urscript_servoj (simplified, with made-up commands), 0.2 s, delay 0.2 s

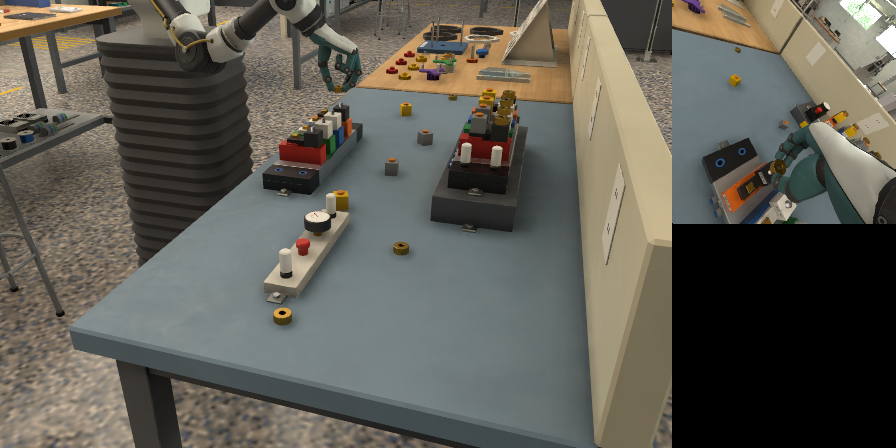R joints 45 23 84 39 -95 -26, 593 -329 146, 0 -1 -100, 87 50 0, 16, tips 15 30 124, 24 63 125, 6 61 126, -11 43 56, -22 42 51. Torso joints 355. Base. Camera 1005 -1584 479, -28 84 -46, 95 31 -1
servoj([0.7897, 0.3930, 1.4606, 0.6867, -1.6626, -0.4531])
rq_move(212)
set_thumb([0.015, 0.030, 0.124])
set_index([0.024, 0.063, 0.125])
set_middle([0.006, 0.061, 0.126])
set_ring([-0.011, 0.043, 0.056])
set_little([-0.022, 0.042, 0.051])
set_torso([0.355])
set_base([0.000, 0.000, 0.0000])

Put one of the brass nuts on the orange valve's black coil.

servoj([0.7838, 0.3948, 1.4781, 0.6898, -1.6682, -0.4442])
rq_move(251)
set_thumb([0.017, 0.052, 0.117])
set_index([0.022, 0.053, 0.122])
set_middle([0.006, 0.049, 0.121])
set_ring([-0.011, 0.044, 0.055])
set_base([0.002, 0.000, -0.0015])
